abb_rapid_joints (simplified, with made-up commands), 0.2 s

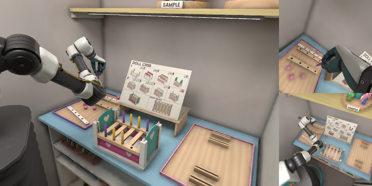R joints 24 43 106 11 -105 57, 468 -511 260, 3 -1 -100, 51 -86 3, 3, tips 15 38 125, 24 56 125, 6 57 126, -10 41 61, -22 40 55. Torso joints 351. Base. Camera -616 -270 601, 82 -41 -40, -44 -90 3
MoveAbsJ [24.3,43.2,105.9,11.4,-104.7,56.6], v10, fine, tool0;
g_MoveTo 3.1;
Set_thumb [15.2,38.4,124.7];
Set_index [24.1,56.1,125.3];
Set_middle [6.3,56.8,125.9];
Set_ring [-10.0,40.7,60.7];
Set_little [-21.6,40.0,55.2];
Set_torso [351.3];
Set_base [0.0,0.0,0.0];

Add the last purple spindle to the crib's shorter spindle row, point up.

MoveAbsJ [24.1,43.4,106.3,11.7,-104.7,56.9], v400, fine, tool0;
g_MoveTo 0.0;
Set_thumb [14.7,44.5,122.7];
Set_index [22.8,53.6,124.5];
Set_middle [6.1,53.5,124.4];
Set_ring [-10.2,40.9,60.8];
Set_little [-21.2,39.5,55.8];
Set_base [-28.3,12.3,-4.1];
